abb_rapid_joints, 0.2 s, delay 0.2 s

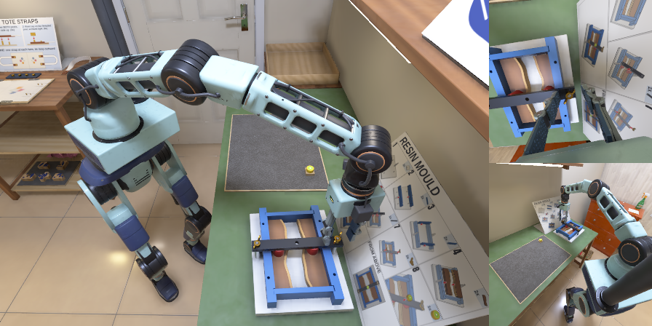R joints -8 68 18 45 -18 68 62, 694 170 108, 1 0 -100, 64 76 0, 52. Torso joints 406. Base. Camera 765 -234 709, -49 52 -70, 76 65 -4
MoveAbsJ [-7.9,68.4,18.0,44.7,-18.4,68.4,61.6], vmax, fine, tool0;
g_MoveTo 52.1;
Set_torso [405.9];
Set_base [0.0,0.0,0.0];

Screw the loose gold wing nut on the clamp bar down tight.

MoveAbsJ [-4.3,69.5,27.6,45.2,-27.8,69.6,13.6], vmax, fine, tool0;
Set_torso [406.7];
